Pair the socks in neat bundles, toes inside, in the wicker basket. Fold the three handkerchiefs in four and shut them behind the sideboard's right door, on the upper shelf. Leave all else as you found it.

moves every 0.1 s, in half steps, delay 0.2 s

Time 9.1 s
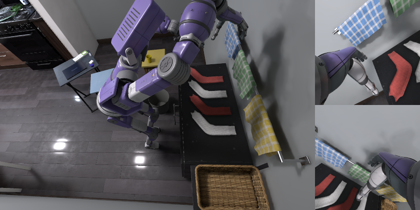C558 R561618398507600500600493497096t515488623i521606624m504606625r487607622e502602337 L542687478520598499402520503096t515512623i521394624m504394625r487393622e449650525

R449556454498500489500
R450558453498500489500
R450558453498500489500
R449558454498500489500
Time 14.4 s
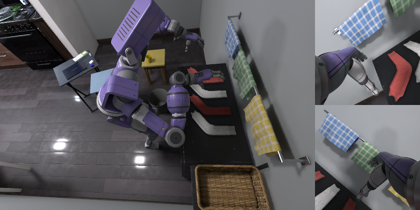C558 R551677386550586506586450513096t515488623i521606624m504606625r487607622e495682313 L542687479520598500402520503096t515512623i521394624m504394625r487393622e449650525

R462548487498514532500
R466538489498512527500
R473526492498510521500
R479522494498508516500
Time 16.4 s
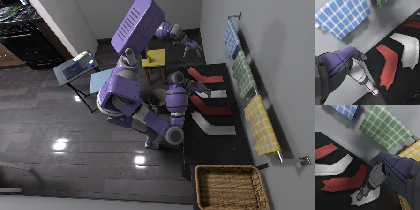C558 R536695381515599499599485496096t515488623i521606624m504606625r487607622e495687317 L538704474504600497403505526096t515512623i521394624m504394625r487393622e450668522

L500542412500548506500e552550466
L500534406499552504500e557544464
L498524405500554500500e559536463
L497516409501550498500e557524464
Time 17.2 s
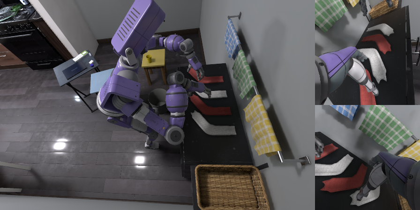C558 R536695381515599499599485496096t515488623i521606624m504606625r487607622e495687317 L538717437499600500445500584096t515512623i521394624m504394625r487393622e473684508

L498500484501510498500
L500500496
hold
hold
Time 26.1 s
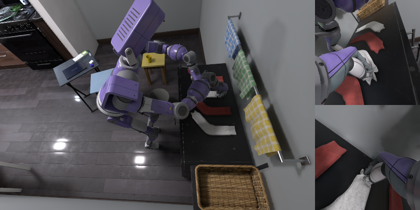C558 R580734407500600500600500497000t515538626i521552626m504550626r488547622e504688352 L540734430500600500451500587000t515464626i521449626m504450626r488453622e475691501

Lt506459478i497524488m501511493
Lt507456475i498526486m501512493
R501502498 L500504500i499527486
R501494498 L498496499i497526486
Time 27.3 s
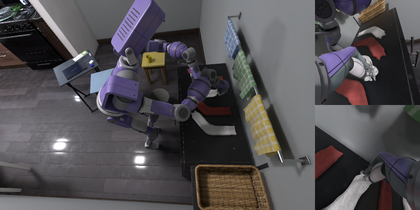C558 R577722403501600500600499496000t516539625i522551626m507551626r488547622e505686346 L538722426500600500451500587000t516462625i522449626m505452625r488453622e478689501

R485472477 L483472476
R487470478 L485470477
R488468480 L488466480
R489466483 L489466483
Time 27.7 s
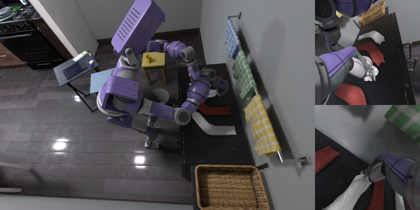C558 R574715398501600500600499497000t516539625i522551626m507551626r488547622e505684340 L535715421500600500451500587000t516462625i522450626m505452625r488453622e481689499

R491466484 L491466486
R492472488 L492472488
R495478492 L495478492
R498488495 L498488495
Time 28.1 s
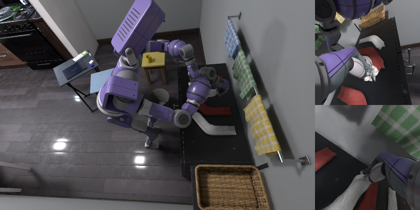C558 R573709395500600500600499497000t516539625i522551626m507551626r488547622e506683337 L533709419500600500451500587000t516462625i522450626m505452625r488453622e484687498

hold
hold
hold
hold
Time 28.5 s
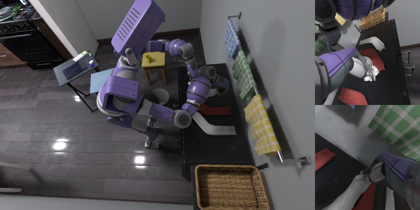C558 R572707394500600500600500496000t516539625i522552626m507551626r488547622e506682336 L533707418500600500451500587000t516462625i522450626m505452625r488453622e485687497

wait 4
R499498485 L499500485
R497496469 L498498467
R498496450 L496496449
R498496439 L495496440
R496496434e482496446 L496496434
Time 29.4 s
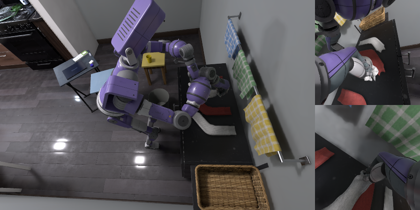C558 R572707390500600500600500497000t516539625i522552626m507551626r488547622e504683332 L533707413500600500451500587000t516462625i522450626m505452625r488453622e489689493

R496498434e480494447 L496498434
R496498434 L496498434
R497498437 L495498436
R497500437 L495498436
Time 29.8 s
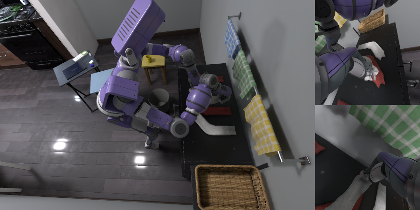C558 R572706376500600500600500496000t516539625i522552626m507551626r488547622e500682320 L532707399500600500451500587000t516462625i522450626m505452625r488453622e496691481

R497500435 L495500436
R496500432 L498500433
R495500429 L496500432
R495500425 L495500425
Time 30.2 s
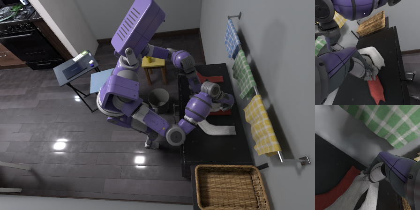C558 R571706360500600500600500497000t516539625i522552626m507551626r488547622e494682311 L532706383500600500451500587000t516462625i522450626m505452625r488453622e501692468

R494502421e465486452 L494502421
R497502415e463484451 L494504416
R496506417e463486458 L494504416
R495508423 L495504423
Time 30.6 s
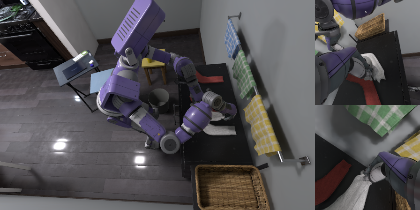C558 R570706345500600500600500497000t516539625i522552626m507551626r488547622e487679300 L531707368500600500451499587000t516462625i522450626m505452625r488453622e505691453

R496506432 L496506434
R499508448 L498508450
R502510462 L501510464
R506520490 L507522488
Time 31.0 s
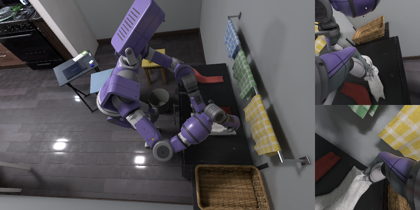C558 R570708329500600500600500497000t516539625i522552626m507551626r488547622e481677294 L530708352500600500451499587000t516462625i522450626m505452625r488453622e505690440

R512530509 L512532509
R515536523 L517534524
R515534527 L516532525
R511522517 L510522519
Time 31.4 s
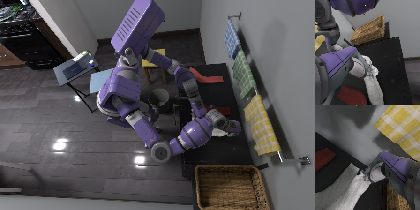C558 R572714328500600500600500497000t516539625i522552626m507551626r488547622e481679296 L533714352500600500451500587000t516462625i522450626m505452625r488453622e504692441

hold
hold
hold
hold
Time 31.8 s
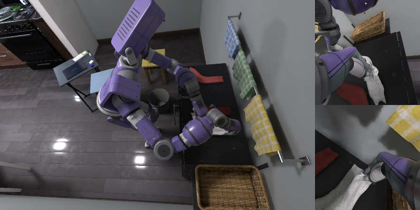C558 R573716330500600500600500497000t516539625i522552626m507551626r488547622e483681298 L534717354500600500451500587000t516462625i522450626m505452625r488453622e503693443

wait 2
R502506505 L503504503
R506512511 L505512508
R509518516 L509520514
R511522517 L511522517
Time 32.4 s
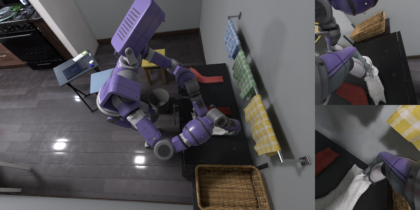C558 R574718331500600500600500497000t516539625i522552626m507551626r488547622e483682299 L534718355500600500451500587000t516462625i522450626m505452625r488453622e503693444

R509526514 L509524516
R508526514 L508528514
R507526509 L507528509
R507530509 L507528509
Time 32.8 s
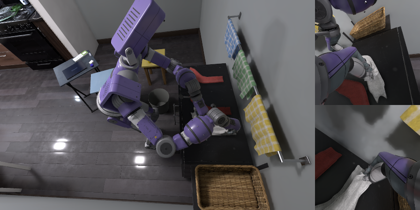C558 R576723335500600500600500497000t516539625i522552626m507551626r488547622e485684302 L536723358500600500451500587000t516462625i522449626m505452625r488453622e501695447

R505532508 L505530508e497506514
R504530506 L503530508
R502526505 L502526505
R501518503 L501520503
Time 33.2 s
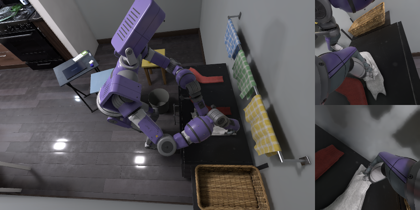C558 R577730337500600500600500497000t516539625i522552626m507551626r488547622e485687304 L537730360500600500451500587000t516462625i522449626m505452625r488453622e500697450

R500510500
R500504500 L500504500
hold
hold
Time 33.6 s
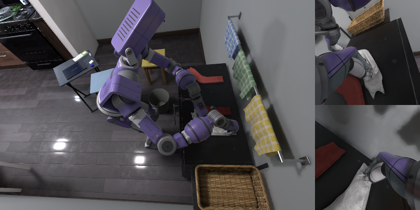C558 R577732337500600500600500497000t516539625i522552626m507551626r488547622e485688305 L537732360500600500451500587000t516462625i522449626m505452625r488453622e499698450

hold
R500504500 L500504500
R500508500 L500506500
R500508500 L500506500
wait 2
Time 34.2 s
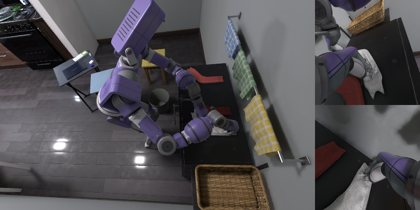C558 R577733337500600500600500497000t516539625i522552626m507551626r488547622e485688305 L537733360500600500451500587000t516462625i522449626m505452625r488453622e499698450

R503502499 L499502502
R504502500t504536481i497479490m498491494r499504500 L498502506t504464481i497520490m500506496r499496500
R507502498t501511494i499499498m497506498r499515501 L497504507t501488494i499498500m499491500r499485501
R509502499t499485500i499519500m498519500r499524501 L498502506t500513499i499482500m500477501r499476501
R509502499t499477500i499523499m498521500r500524500 L498502506t500522500i499479500m500474501r500477500
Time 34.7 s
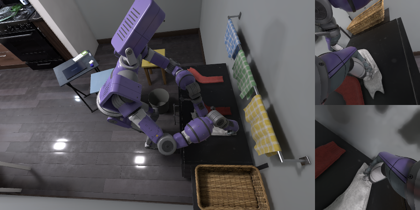C558 R578733337500600500600500497000t516540625i522552626m507552626r487550622e485688306 L537733361500600500451500587000t515461625i522449626m504451625r487450622e499698451

R506500500t500474500i499523498m499517500r501513499 L498502506t500526501i499478498m500481500r501487499
R506500500t500481499i499516498m499511500r501506499 L498502506t500512500i500482497m500489499r501494499
R506500500t500488498i500504500m500504500 L496502505i500488498m500494500
R506500500t500494499i501497501 L496500505t500499500i500493499
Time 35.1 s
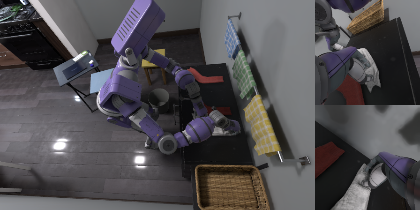C558 R579733337500600500600500497046t515515624i520578624m504575625r487575622e486688307 L536733362500600500451500587044t515483624i520423624m504424625r487425622e499699452

R507500498t500502500m500499500 L498500506i500501501
R507500498t500507501 L498500506t500492499i500504501m500501500r500501500
R506500500t500507501 L498502506t501482497i500510501m500505499
R506500500t501512499i499493499m500496499r500495500 L498502506t502472493i500515499m500508499
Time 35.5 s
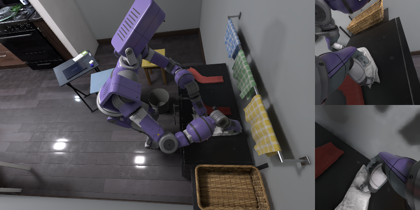C558 R581733337500600500600500497049t515512623i521576625m504576625r487576622e487688307 L536733363500600500451500587047t515482624i521419624m504421625r487424622e498699453

R506500500t502525495i499484497m500491498r500493500 L498500506t502477493i500515498m500508499r500502500
Rt502529492i499481496m500489498r500493500 Lt500491498i500508499m500506500r500505500
Rt501516496i500489498r500494500 Lt499504502i500501500m500504500r500506500
Rt499500501i500497500m500495500r500493500 L498500499t499508504i500498501r500506500
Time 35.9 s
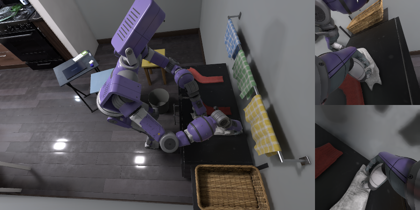C558 R582733337500600500600500497019t516532621i520564623m504569623r487571622e488687308 L535733364500600500451500587007t517454618i521435623m504429624r487426622e498699454

Rt499493504i500501502m500497501r500492500 Lt499508504m500501501r500504500
Rt499492504i500502502r500494500 Lt499507503i500498501r500503500
Rt499494502m500499501r500495500 Li500498501r500502500
Rt499495502m500499501r500496500 Lt499510502i500499501r500499500
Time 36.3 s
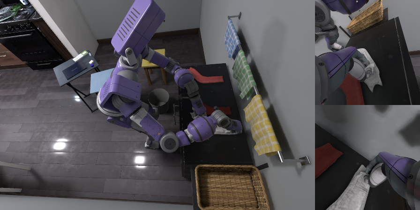C558 R582733337500600500600500497009t516537621i520559623m504563624r487562622e488687308 L535733364500600500451500587015t516462622i521433624m504432625r487433622e498699454

R498488499e501490492 L500488500t500515501i500494501m500495500r500492500
R494470500t500497501i501500501r500498500 L501472498t500515501i501490501m500491501r500490500
R491460501m500499500r500498500 L503462499i501492500m500493500
R491460501t500496501i500507501m500505501r500509499 L501462498t500504500i500497500m500497500
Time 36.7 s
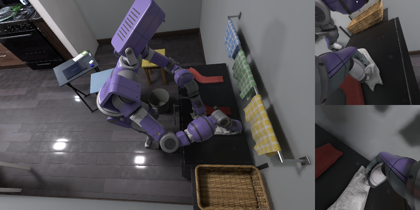C558 R582731337500600500600500496015t515531624i520560624m504561625r487557622e488686307 L535731364500600500451500587031t515475624i521429625m504429625r487429622e499698454

R496472500t500491500i500512500m500511500r500512499 L501472498i500501500
R498488499t500489500i500514500m500513500r500516500 Lm500501500
Rm500509500r500512500 Li500501500
L500500500
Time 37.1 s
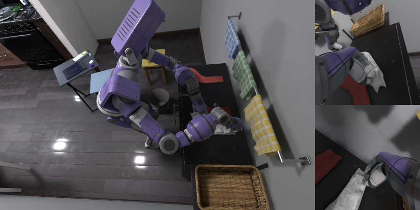C558 R580724337500600500600500497029t515524624i521569625m504569625r487566621e488684305 L535725364500600500451500587042t515482624i521424626m504424625r487424622e500696453

Rr500503500 Lt500501500i500499500m500499500r500499500
R494494493 L498502499t500504500i500496500m500496500r500496500
R487484484500498500500 L498504499
R479476472500494500500 L494508500
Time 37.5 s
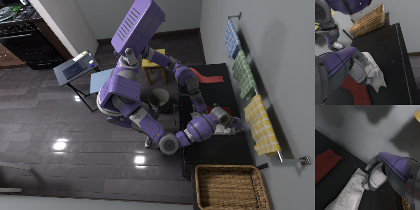C558 R580724337500600500600500497042t515519624i521575625m504575625r487576621e488684304 L535725364500600500451500587043t515482624i521424626m504424625r487423622e500696453

R473470464500492500500 L492510499
R469466458500492500500 L492512499
R470466456502492501500 L492512499
R471470454501492503500 L494512500
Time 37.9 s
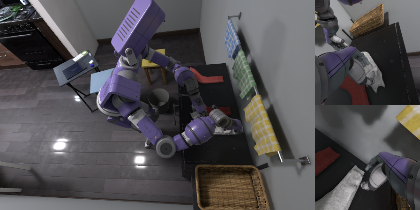C558 R575718330501600500600499501042t515518624i521575625m504575625r487576621e482681297 L534726364500600500451500587049t515485624i521421626m504421625r487420622e499698453

R473472453500492500500 L496512499
R473474449500492500500 L498514499
R473476449500490500500 L498512499
R475478448499490502500 L500512500
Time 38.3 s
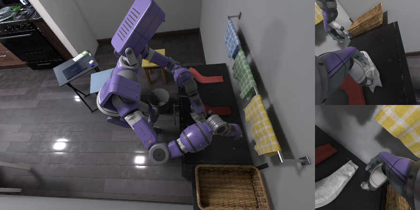C558 R569711318501600500600499508042t515518624i521575625m504575625r487576621e475676289 L533730364500600500451500587049t515485624i521421626m504421625r487420622e498699454

R478480446500490500500 L500514500
R479482445500490500500 L500514500
R477482442500490500500 L500512500
R482486448500490500500 L500510500
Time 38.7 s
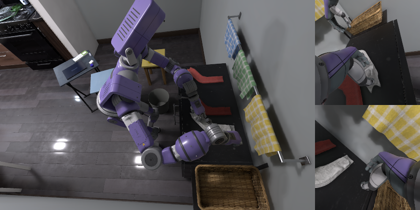C558 R564707308501600500599499514042t515518624i521575625m504575625r487576621e469671284 L533732364500600500451500587049t515485624i521421626m504421625r487420622e497700454

R487492461500492500500 L500510500
R494494476
hold
hold
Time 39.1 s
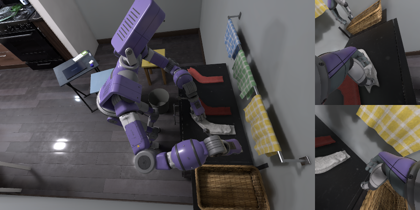C558 R561704298501600500598499521042t515518624i521575625m504575625r487576621e465668281 L533734363500600500451501587049t515485624i521421625m504421625r487420622e497700454

R500502500 Lm500499501
hold
hold
Li499499500m501498501
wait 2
Li500499500
L500506500t500495500i500505500m500505500r500505500
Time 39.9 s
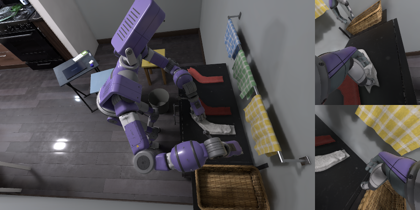C558 R561704297501600500598499521042t515518624i521575625m504575625r487576621e465668281 L533733363501600499451501587049t515485624i521421625m504421625r487420622e497700454

L501506498
L501506496t500495500i500505500m500505500r500505500
L503506497t500496500i500505500m500505500r500506500
L503506497t500496500i501505500m500505500r500506500
Lt500496500i500505500m500504500r500506500
